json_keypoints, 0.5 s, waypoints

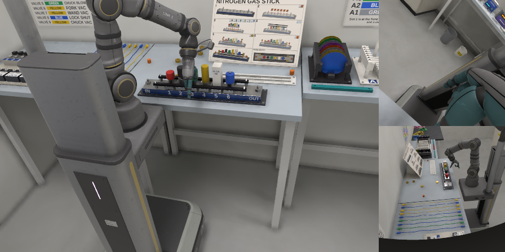R 202 -219 941, 14 -2 -99, -99 1 -14, 61, tips 12 -10 103, 13 89 104, 5 36 63. Base. Camera -702 -520 1509, 74 27 -62, 27 -96 -9
{"arm": {"points": [186.0, -216.0, 1060.3, 242.2, -219.5, 947.0, 162.5, -218.4, 936.0], "thumb": [12.5, -10.2, 103.0], "index": [12.7, 89.2, 103.7], "middle": [5.1, 36.5, 63.2]}, "base": [0.0, 0.0, 0.000]}

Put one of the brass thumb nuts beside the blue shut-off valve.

{"arm": {"points": [187.2, -216.0, 1020.6, 243.5, -219.5, 907.3, 163.5, -218.4, 896.3], "thumb": [12.6, -10.5, 103.0], "index": [12.3, 89.4, 103.4], "middle": [4.9, 36.2, 63.0]}, "base": [-0.1, -0.1, 0.000]}
